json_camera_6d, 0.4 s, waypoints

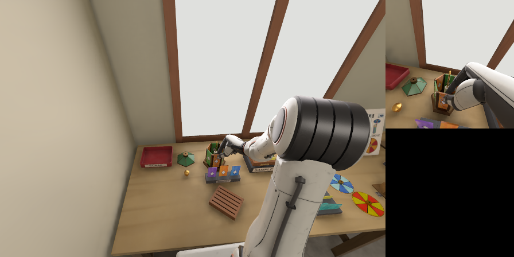R 150 146 902, -44 63 64, 7 -68 73, 0, tips 22 56 177, 23 77 178, 9 62 105, -14 57 93, -30 56 84. Base. Camera 819, 0 -77 -64
{"arm": {"position": [0.150, 0.146, 0.902], "rotation": [-0.897, -0.364, -0.251, 0.074, -0.683, 0.727], "gripper": 0.000, "thumb": [0.022, 0.056, 0.177], "index": [0.023, 0.077, 0.178], "middle": [0.009, 0.062, 0.105], "ring": [-0.014, 0.057, 0.093], "little": [-0.030, 0.056, 0.084]}, "base": [0.000, 0.000, 0.000]}

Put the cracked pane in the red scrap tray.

{"arm": {"position": [0.150, 0.127, 0.885], "rotation": [-0.897, -0.364, -0.252, 0.074, -0.683, 0.726], "gripper": 0.000, "thumb": [0.023, 0.072, 0.171], "index": [0.025, 0.062, 0.173], "middle": [0.009, 0.062, 0.096], "ring": [-0.014, 0.058, 0.086], "little": [-0.029, 0.057, 0.078]}, "base": [0.000, 0.000, 0.000]}
